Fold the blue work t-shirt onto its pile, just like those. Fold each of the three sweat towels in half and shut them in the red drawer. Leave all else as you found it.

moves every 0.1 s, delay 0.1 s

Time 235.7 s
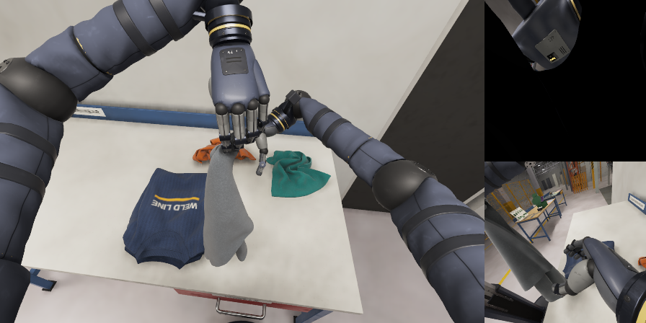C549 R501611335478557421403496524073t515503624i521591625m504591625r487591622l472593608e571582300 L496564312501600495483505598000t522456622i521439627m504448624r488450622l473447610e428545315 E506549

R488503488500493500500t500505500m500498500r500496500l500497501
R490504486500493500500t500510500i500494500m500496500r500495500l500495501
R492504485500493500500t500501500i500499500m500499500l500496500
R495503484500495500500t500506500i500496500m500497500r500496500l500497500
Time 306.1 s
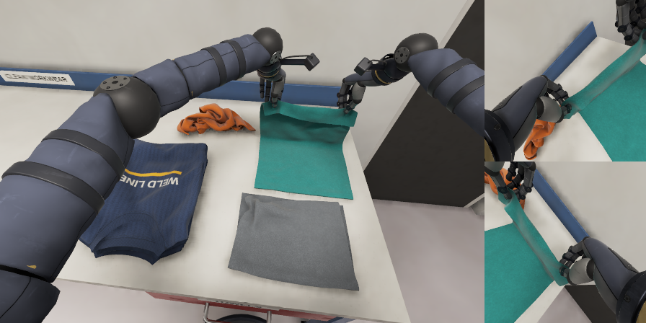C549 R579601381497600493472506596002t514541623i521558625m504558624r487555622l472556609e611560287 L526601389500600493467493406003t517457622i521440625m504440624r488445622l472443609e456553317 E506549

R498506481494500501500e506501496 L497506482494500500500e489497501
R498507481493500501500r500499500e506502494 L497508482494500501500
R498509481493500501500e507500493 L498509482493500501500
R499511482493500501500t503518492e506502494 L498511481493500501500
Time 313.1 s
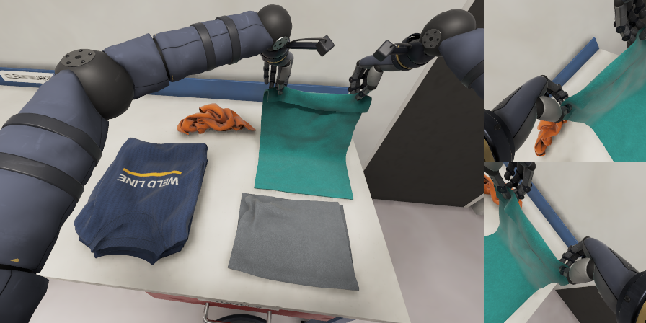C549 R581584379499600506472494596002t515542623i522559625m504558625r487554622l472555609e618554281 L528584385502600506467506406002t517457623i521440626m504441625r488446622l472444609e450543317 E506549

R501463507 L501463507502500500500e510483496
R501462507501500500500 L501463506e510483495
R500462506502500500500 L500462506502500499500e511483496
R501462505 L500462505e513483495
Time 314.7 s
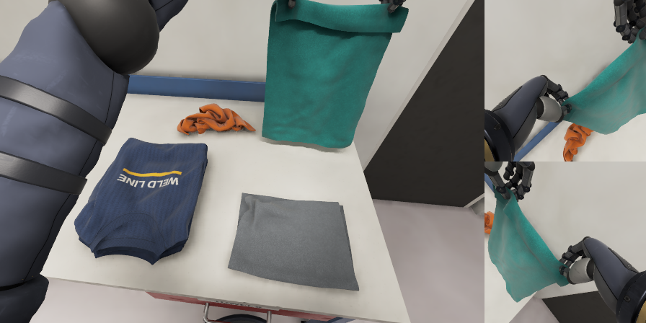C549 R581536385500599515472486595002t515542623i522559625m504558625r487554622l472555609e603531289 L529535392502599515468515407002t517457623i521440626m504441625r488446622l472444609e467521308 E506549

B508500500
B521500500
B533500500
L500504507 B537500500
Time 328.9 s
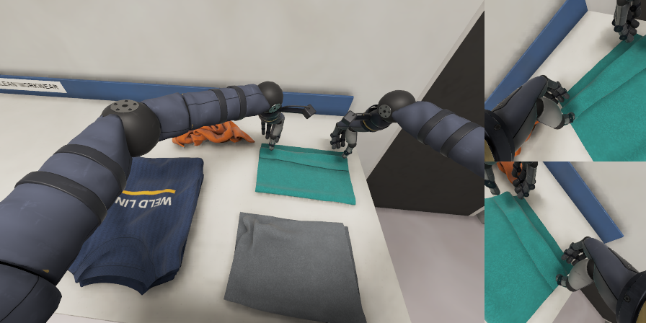C549 R580627368501599487476513596035t515522624i521572625m504572625r487572622l472574609e617569280 L527628377497599487467487406033t515477625i521429626m504429626r488428622l472427609e454563317 E506549

R499500495513503501500 L500498496513500497500t500504500i500497500m500497500r500497500l500496500
R499500494513503502500t500497500i500503500m500503500r500503500l500503500 L501499494512500496500i500498500m500498500e483497500
R498500491513503502500 L501500491512500495500t500503500i500497500m500497500r500497500l500497500e485499500
R498500490514503503500t500497500i500503500m500503500r500503500l500503500 L501501489513500495500t500503500m500497500
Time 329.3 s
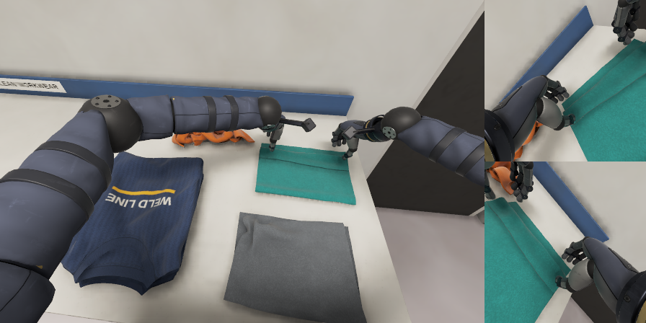C549 R579627366499600509481491598042t514519624i521575625m504575625r487576622l472578609e625571269 L528627375503600509468510406041t515481625i521426626m504425626r488425622l472422609e445561317 E506549

R497501489514502503500 L502502487513500496500t500503500i500497500m500497500r500497500l500497500
R496503487513502503500t501497500i500503500m500503500r500503500l500503500 L503502486512500496500t500503500i500497500m500497500r500497500
R496502487512502502500 L503501487512500496500l500498500
R496502487511502502500t500498500 L502502487511500496500t500502500i500498500m500498500r500498500l500498500
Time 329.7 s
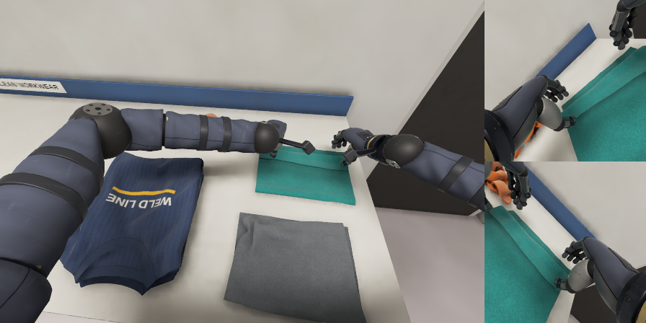C549 R577628361496596529485471594048t515516624i521578625m504579625r487579622l472581610e629576259 L529628370509596528469529410048t515484625i521422626m504422626r488422622l472420609e440566317 E506549

R496501490509502502500 L502501490508500497500
R498501493506501501500t500499500 L502501493505500498500
R499501497 L501501497503500499500
R500501500501500500500
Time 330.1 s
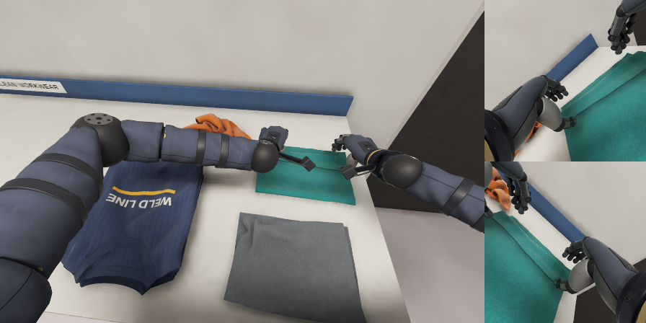C549 R576628359495592538487461591050t515515624i521579625m504579625r487579622l472582610e630579255 L530628367513592537470539413050t515485625i521421626m504421626r488421622l472418610e439570316 E506549

hold
hold
R499503500 L500503500e502497501
R499507500 L501507501e502501500
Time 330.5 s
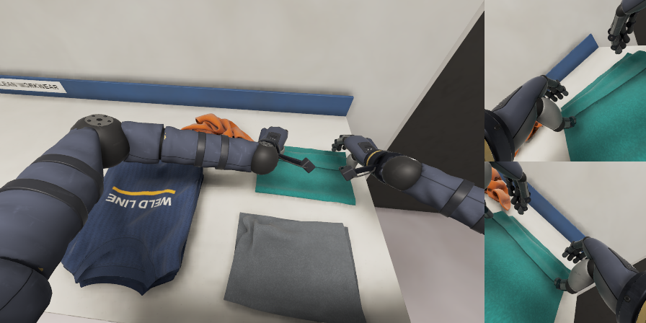C549 R576628359495592539487461591050t515514624i521579625m504579625r487579622l472582610e630580255 L530628367513592537470539413050t515485625i521421626m504421626r488421622l472418610e440569316 E506549

R499512501 L502512503e504506499
R499515502500501500500 L502515504
R499515502e497505503 L502516506500501500500
R500513503 L502514508
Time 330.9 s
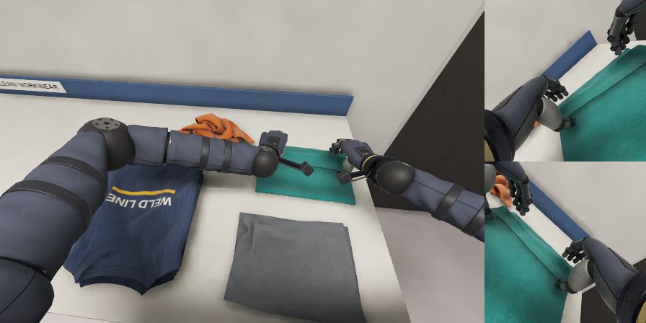C549 R576634359495592539488461591050t515514624i521579625m504579625r487579622l472582610e629582255 L531633368513592537470539413050t515485625i521421626m504421626r488421622l472418610e441571316 E506549

R500508505 L502509510
R500506507 L502504511
R501502512 L502501514
R502500516 L502501516
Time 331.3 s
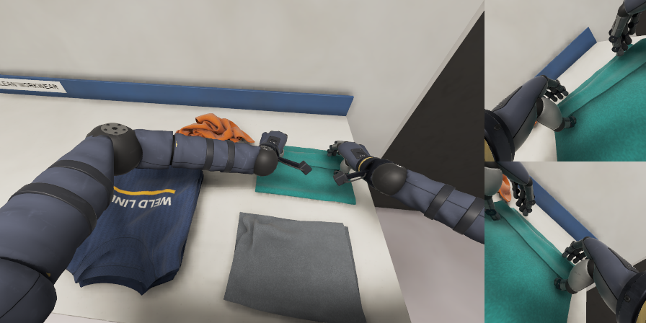C549 R576637363495592539488461591050t515514624i521579625m504579625r487579622l472582610e627584258 L532637374513592537469539413050t515485625i521421626m504421626r488421622l472418610e444574315 E506549

R502500518 L502501517
R502500518 L502500517e507497500
R501499517 L502498516e509496501
R502498517 L501498515e507498500
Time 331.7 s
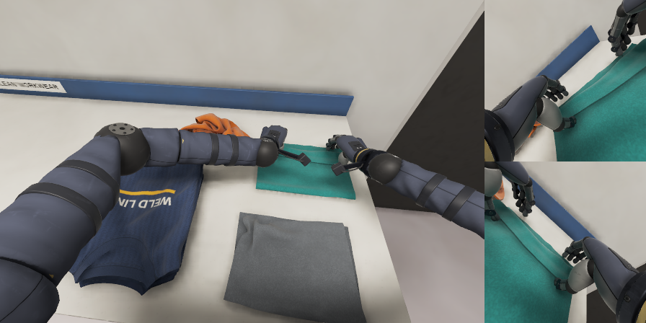C549 R577637371495592539488461591050t515514624i521579625m504579625r487579622l472582610e624583263 L533637381513592536469539413050t515485625i521421626m504421626r488421622l472418610e448573315 E506549

R502498517 L501498514e507500500
R502497517 L501498514e507499500
R501498516 L501497514e507497500
R502498516 L502498514
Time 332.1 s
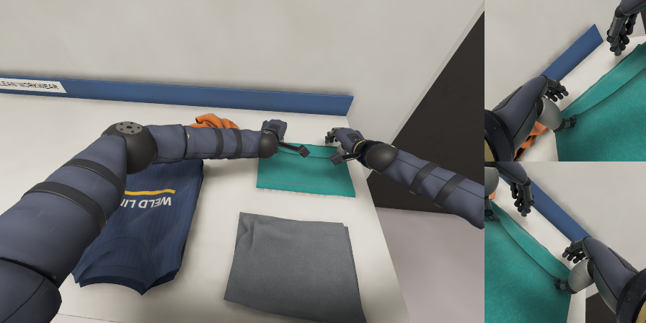C549 R578636378495592539488461591050t515514624i521579625m504579625r487579622l472582610e621582269 L533636387513592536469539413050t515485625i521421626m504421626r488421622l472418610e451573315 E506549

R502498517 L502499514
R502498517 L501499514
R501500516 L501499514
R502499517 L502499514
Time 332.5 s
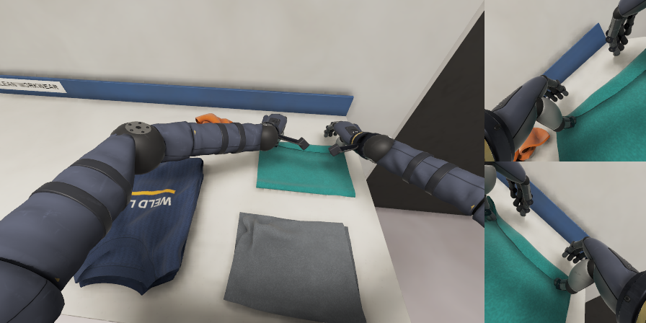C549 R579636386495592539488461591050t515514624i521579625m504579625r487579622l472582610e617581274 L534636394513592536469539413050t515485625i521421626m504421626r488421622l472418610e455573315 E506549

R502498517 L502498515
R502497516 L502497515
R502496514 L501496515
R501495513 L502495513e513504497
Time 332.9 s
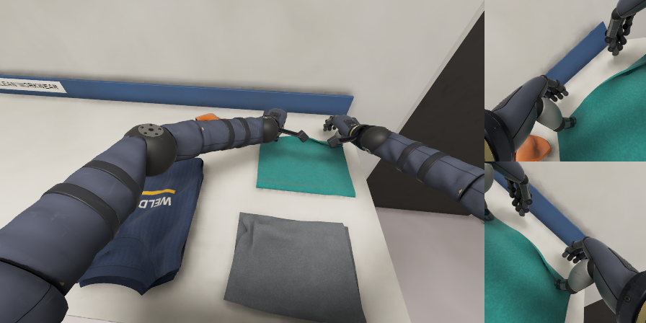C549 R579635393495592539488461591050t515514624i521579625m504579625r487579622l472582610e613579280 L535635400513592536469538413050t515485625i521421626m504421626r488421622l472418610e461573314 E506549

R501496510 L501495510e509506497
R500496507 L500497507e506505497
R501498503
hold
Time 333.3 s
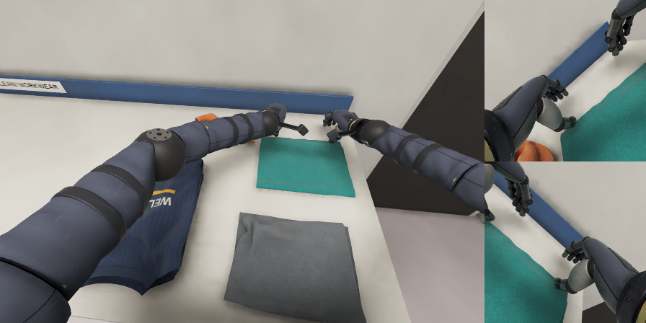C549 R580634396495592539488461591050t515514624i521579625m504579625r487579622l472582610e611577283 L535634404513592536469538413050t515485625i521421626m504421626r488421622l472418610e464575313 E506549

hold
hold
R499494498498500500500 L498493499499500500500
R497487497497500500500 L496484497497500501500e488495504
R495476496495500499500 L493472495495500501500e482487507
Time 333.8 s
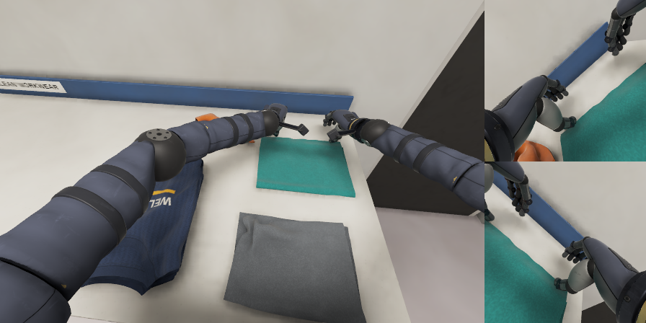C549 R580633396495593538488462592050t515514624i521579625m504579625r487579622l472582610e611576283 L535633403513592536469538413050t515485625i521421626m504421626r488421622l472418610e463575313 E506549

R493470494493500499500 L490465492494500502500
R491469493492500499500e503472504 L487464491493500503500
R489475492492499499500 L484471491492500503500
R487482493493498499500 L481481492493500502500
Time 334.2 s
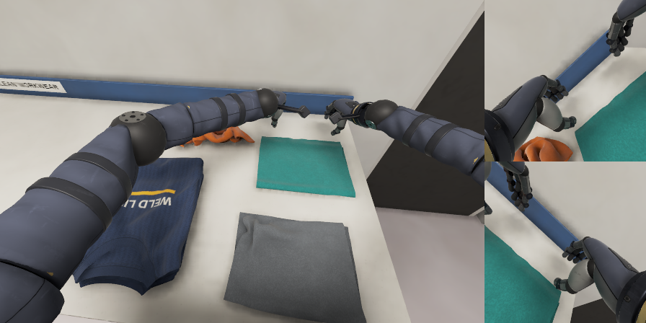C549 R577620393496596528488472595050t515514624i521579625m504579625r487579622l472582610e613564284 L530618400509596527468528409050t515485625i521421626m504421626r488420622l472418610e453565317 E506549

R485488494495498499500 L479489492496501501500
R484490495497498499500 L476493492497501501500
R482491494497498500500 L474494492497501501500
R481492494497498500500 L472494493497501501500e472491499
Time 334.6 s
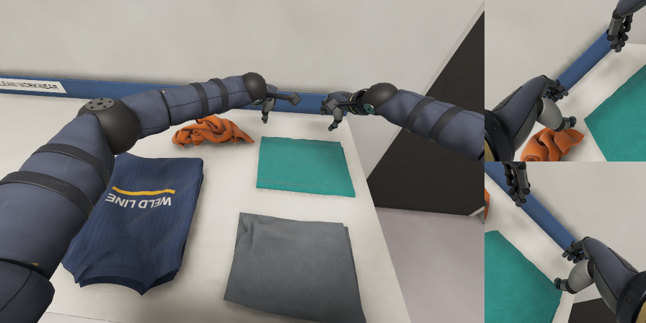C549 R570615390497598521485479597050t515514624i521579625m504579625r487579622l472582610e612561286 L520613396508598520467522408050t515485625i521421626m504421626r488420622l472418610e441562317 E506549

R480492495497498499500 L469494494497501501500
R477493496497498499500 L466495494497501501500
R475493496498498499500 L464495494497502501500
R474494496498498500500e491493507 L461495495497502501500
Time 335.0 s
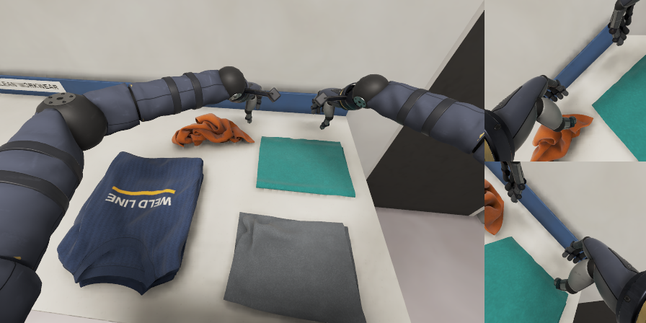C549 R560612387497599516482483597050t515514624i521579625m504579625r487579622l472582610e609559289 L506610393506598517465518408050t515485625i521421626m504421626r488420622l472418610e427559315 E506549

R473495496497497500500 L460496495497501501500
R471495497497498499500 L457497495497501501500
R469496497497498499500 L455498496497501501500
R468496498497498500500 L452497497497501501500e468494486
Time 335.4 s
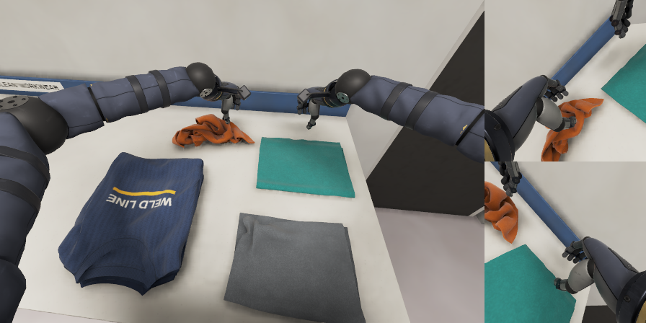C549 R548610386498599512478487597050t515514624i521579625m504579625r487579622l472582610e603557293 L488610391505599512463514408050t515485625i521421626m504421626r488420622l472418610e412558310 E506549

R467497498497498500500e481495512 L450498497497501502500e469493484
R465497498498498499500 L447498497497501502500e469497482
R463497499498498499500 L446498497497501501500e471497482
R464498499497498499500 L446499498497501501500
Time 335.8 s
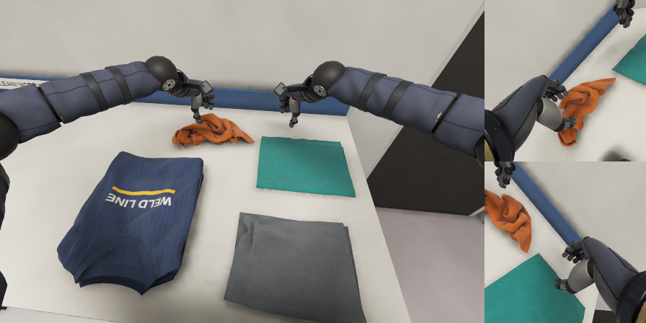C549 R535608385498600509475491597050t515514624i521579625m504579625r487579622l472582610e596555297 L468608389503600509462510408050t515485625i521421626m504421626r488420622l472418610e401556305 E506549

R467499500497498500500 L450499499497501501500
R474499500499498500500 L462500500
R483500500499499500500 L475500500
R492500500 L488500500
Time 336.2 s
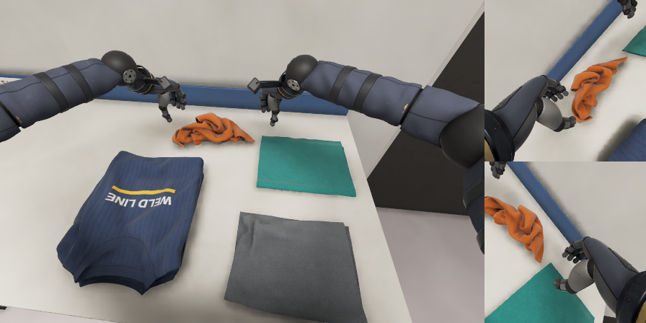C549 R520607385499600505472495596050t515514624i521579625m504579625r487579622l472582610e585555302 L446607389503600505460506408050t515485625i521421626m504421626r488420622l472418610e391555297 E506549

R499500500500500500500
L500500500499500500500
hold
hold
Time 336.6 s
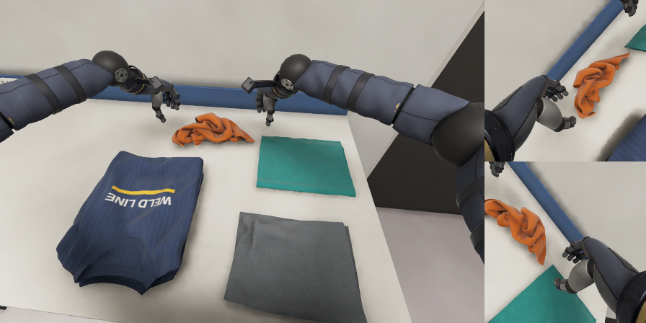C549 R519607385498600504472495596050t515514624i521579625m504579625r487579622l472582610e584555302 L444607389503600505460505408050t515485625i521421626m504421626r488420622l472418610e391556297 E506549

B501500500
B509500500
B522500500
B531500500
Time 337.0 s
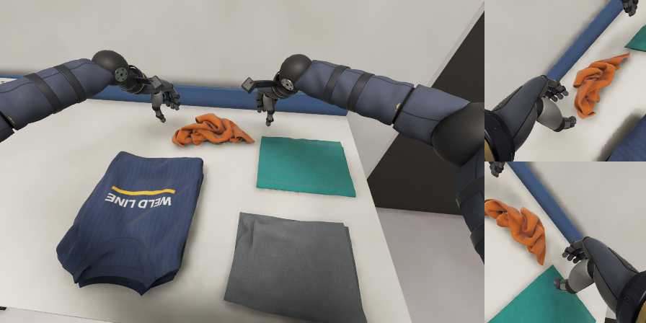C549 R519606385499600505472495596050t515514624i521579625m504579625r487579622l472582610e584555305 L444607389503600505460506408050t515485625i521421626m504421626r488420622l472418610e391556300 E506549

B530500500
B518500500
hold
hold
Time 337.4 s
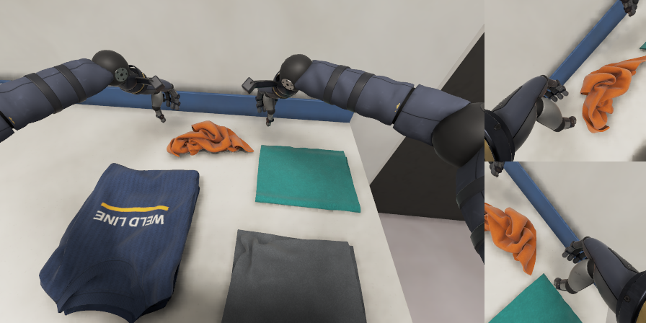C549 R519609383498600503472496596050t515514624i521579625m504579625r487579622l472582610e584554298 L444609387503600503460504408050t515485625i521421626m504421626r488420622l472418610e390555292 E506549

hold
hold
hold
L502507508
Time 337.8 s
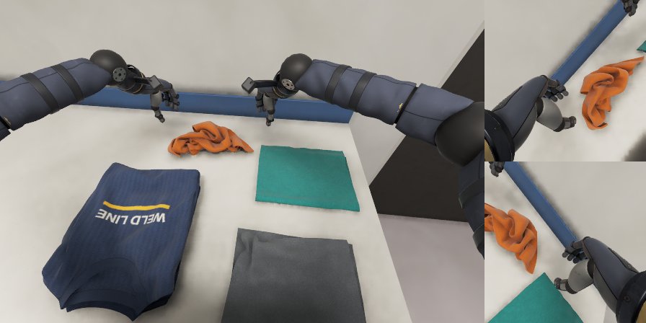C548 R519606385499600506472494596050t515514624i521579625m504579625r487579622l472582610e584555305 L444606389503600506460506408050t515485625i521421626m504421626r488420622l472418610e391556299 E506549

hold
hold
hold
R499501498500502500500i500501500m500501500r500501500 L500498498
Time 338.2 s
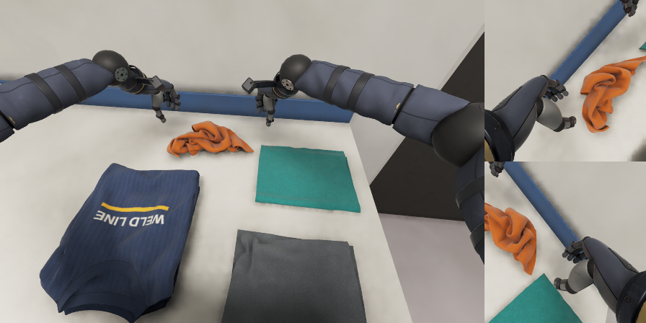C549 R519608385498600504472496596050t515514624i521579625m504579625r487579622l472582610e584555301 L444608388503600504460505408050t515485625i521421626m504421626r488420622l472418610e391556296 E506549

R497507501500505500500t500499500l501501500
R494511501499508500500
R492511499500511500500t500498500i500502500m500501500r500502500l500502500
R491512498500513500500m500501500
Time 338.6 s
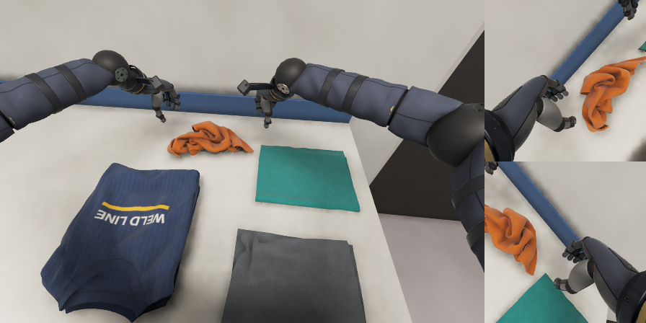C549 R517610384499600504481496598051t515514624i521580625m504580625r487580622l473583610e581556303 L444607389503600504460505408050t515485625i521421626m504421626r488420622l472418610e391556296 E506549

R490513497500514500500i500502500m500502500
R490515498499514500500t500499500
R491515499499514500500t500498500i500501500m500502500r500501500l500501500
R490515499500514499500i500501500
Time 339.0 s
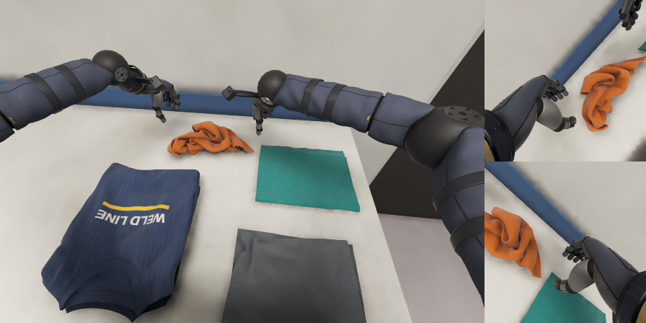C549 R513616384499600503502497600055t515512624i521582625m504582625r487582622l472584610e573559305 L444607389503600504460505408050t515485625i521421626m504421626r488420622l472418610e391556297 E506549

R490515499500514499500i500502500r500502500l500502500
R490514498500514500500m500501500
R490514498500514500500t500499500m500502500r500502500e477505501
R490514499499513500500
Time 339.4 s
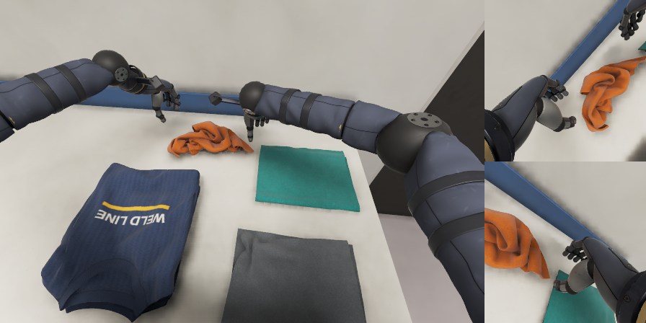C549 R509623383500600503524497597058t515511624i521583625m504583625r487584622l472586610e563562306 L444607389503600504460505408050t515485625i521421626m504421626r488420622l472418610e391556297 E506549

R491512499499512500500t500499500i500501500l501501500
R494509499500509500500t500499500e483512499
R496506499500506499500e488511498
Re493507499
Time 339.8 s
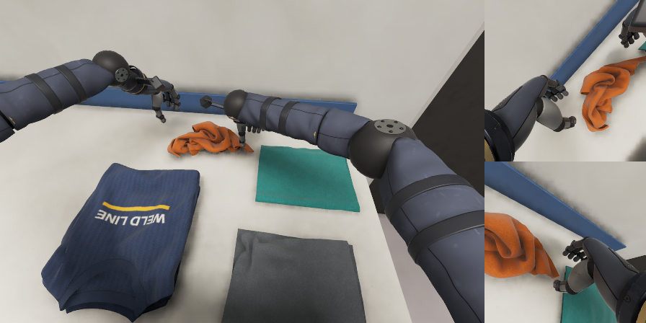C549 R506628383501600502538498593060t515510624i521584625m504584625r487584622l473587609e556565306 L444608389503600504460505408050t515485625i521421626m504421626r488420622l472418610e391556297 E506549

R499500500500501500500
hold
hold
R500503501
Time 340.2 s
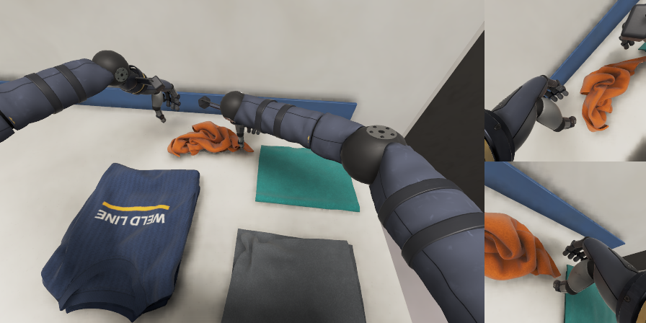C549 R505628383501600502541498591060t515510624i521584625m504584625r487584622l473587610e554567305 L444607389503600504460505408050t515485625i521421626m504421626r488420622l472418610e391556297 E506549

R499506502
R498510503e494512497
R497513503
R498516502
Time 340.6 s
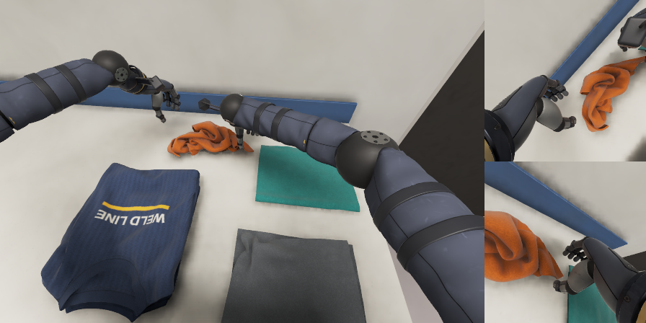C549 R504632384501600501540498591060t515510624i521584625m504584625r487585622l473587610e551571304 L444607389503600504460505408050t515485625i521421626m504421626r488420622l472418610e391556297 E506549

R499516502
R499516501
R499514501501500501500
R500512500
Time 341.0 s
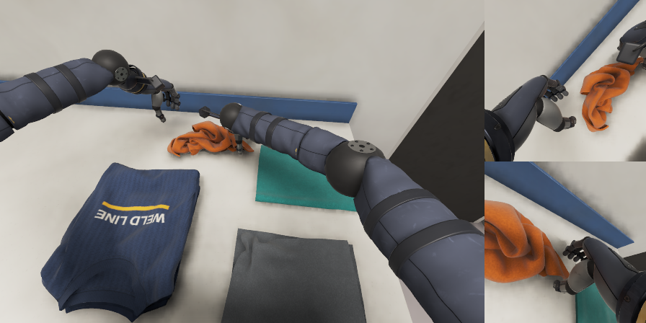C549 R504639385501600502540498591060t515510624i521584625m504584625r487585622l473587610e549575303 L444607389503600504460505408050t515485625i521421626m504421626r488420622l472418610e391556297 E506549

R501508500
R500503500
hold
R500500499
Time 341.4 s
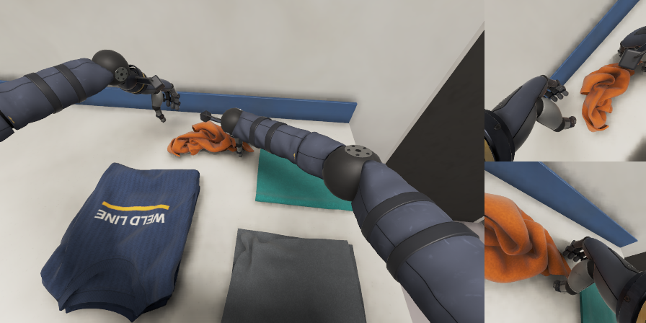C549 R504641385500600502541498591060t515510624i521584625m504584625r487585622l473587610e548576303 L444607389503600504460505408050t515485625i521421626m504421626r488420622l472418610e391556297 E506549

hold
hold
R500501500
hold
R500501500
